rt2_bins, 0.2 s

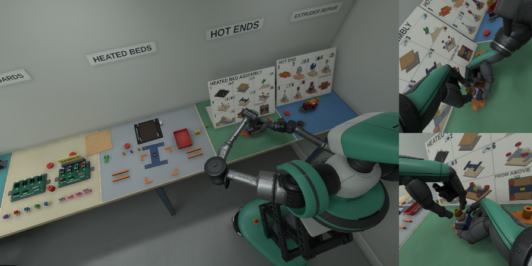R 495 99 33, 0 85 -52, 100 0 1, 21, tips 17 22 124, 17 71 125, 6 45 63, -10 43 56, -22 42 51. L 501 104 83, 0 1 -100, -72 69 1, 9, tips 15 -30 125, 16 -64 126, 6 -43 73, -10 -41 64, -22 -39 58. Base. Camera -86 590 1061, 54 -15 -83, -31 -95 -3

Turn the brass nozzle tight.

0 128 128 128 128 128 128 240 128 128 128 128 128 128 128 128 128 128 128 128 128 128 128 128 128 128 126 127 192 232 128 128 128 128 128 128 128 128 129 128 128 129 129 128 129 128 128 128
